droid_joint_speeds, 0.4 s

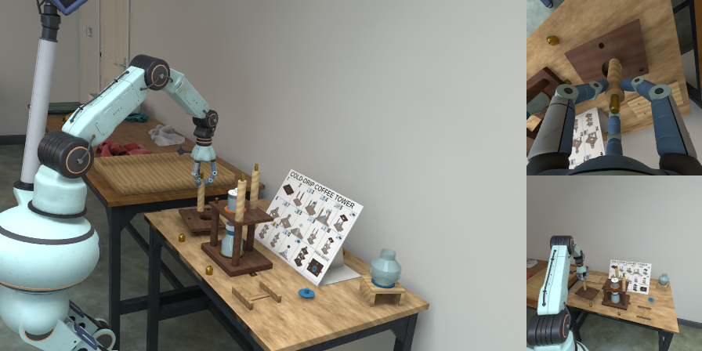R joints -23 38 81 -5 52 -4, 519 226 184, 0 0 -100, 88 48 0, 20, tips 0 -18 146, 17 10 146, -15 9 146. Torso joints 248. Base. Camera -340 -1540 839, 52 80 -30, 85 -52 9

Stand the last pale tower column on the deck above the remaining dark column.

[0.25, -0.38, 0.29, 0.05, 0.07, -0.28, 0.96, 0.000, 0.000, 0.000, 0.000, 0.000, 0.000, -0.003, -0.003, 0.000, 0.000, -0.001, 0.000, 0.000]
